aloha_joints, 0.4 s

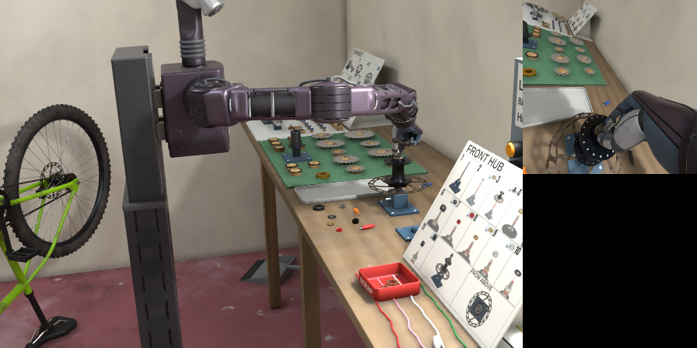R joints 96 41 -103 84 113 -45 -5, 566 -85 163, -17 18 -97, 72 69 0, 8, tips 12 24 104, 13 53 105, 5 36 62, -8 34 56, -18 33 50. Torso joints 661. Base. Camera -22 -1746 673, 12 94 -30, 99 -15 -6
[1.672, 0.712, -1.803, 1.461, 1.969, -0.781, -0.091, 0.10, 0.012, 0.024, 0.104, 0.013, 0.053, 0.105, 0.005, 0.036, 0.062, -0.008, 0.034, 0.056, -0.018, 0.033, 0.050, 0.661, 0.000, 0.000, 0.000]

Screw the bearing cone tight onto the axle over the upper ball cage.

[1.672, 0.712, -1.805, 1.461, 1.967, -0.780, -0.089, 0.04, 0.013, 0.029, 0.104, 0.013, 0.055, 0.105, 0.005, 0.036, 0.062, -0.008, 0.034, 0.056, -0.018, 0.033, 0.050, 0.661, 0.000, 0.000, 0.000]
